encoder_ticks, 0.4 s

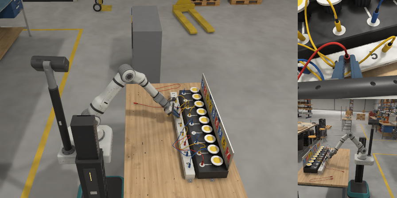R joints 66 38 107 -101 24 127, 237 -632 77, -14 -70 -70, -98 19 0, 12. Torso joints 549. Base. Camera -1344 -327 1480, 79 -4 -62, -4 -100 1
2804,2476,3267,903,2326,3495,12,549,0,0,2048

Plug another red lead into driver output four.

2803,2475,3265,911,2326,3487,27,550,0,0,2048
